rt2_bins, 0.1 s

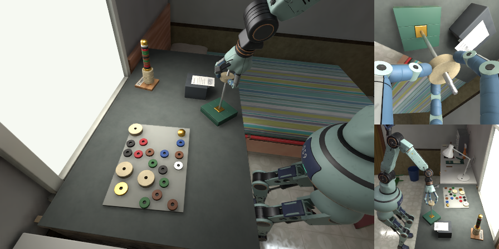R 409 -152 202, 13 -37 -92, 31 -87 39, 44, tips 0 -16 133, 34 17 148, -32 17 148. Base. Camera 445 460 573, 12 -66 -74, -97 -24 5

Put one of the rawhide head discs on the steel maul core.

0 128 128 113 128 128 128 202 128 128 128 128 128 128 128 128 128 128 128 128
